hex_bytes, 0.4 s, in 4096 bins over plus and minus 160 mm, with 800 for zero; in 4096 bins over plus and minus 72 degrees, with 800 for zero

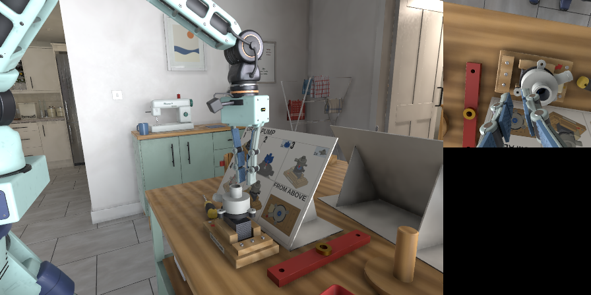R 49 180 556, 0 100 0, -77 0 64, 17. Base. Camera 374, -1 20 98, 100 4 0

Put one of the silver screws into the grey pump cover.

8AD7099018017F5339E03800800800
